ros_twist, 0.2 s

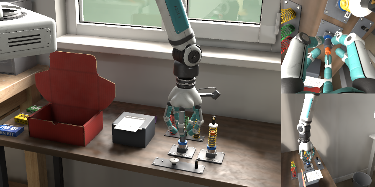R 591 -89 85, 0 0 -100, -100 -5 0, 37, tips 0 -27 147, 25 -9 147, 16 21 146, -15 21 146, -25 -8 146. Base. Camera -226 -966 661, 55 75 -36, 81 -59 1

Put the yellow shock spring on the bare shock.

twist: {linear: {x: -0.002, y: 0.002, z: 0.107}, angular: {x: 0.00, y: -0.02, z: 0.47}}
gripper: {position: 0.037}
thumb: {thumb_x: 0.000, thumb_y: 0.000, thumb_z: 0.000}
index: {index_x: 0.000, index_y: 0.000, index_z: 0.000}
middle: {middle_x: -0.002, middle_y: 0.005, middle_z: -0.001}
ring: {ring_x: 0.000, ring_y: 0.000, ring_z: 0.000}
little: {little_x: 0.000, little_y: 0.000, little_z: 0.000}
cmd_vel: {linear: {x: 0.000, y: 0.000}, angular: {z: 0.00}}
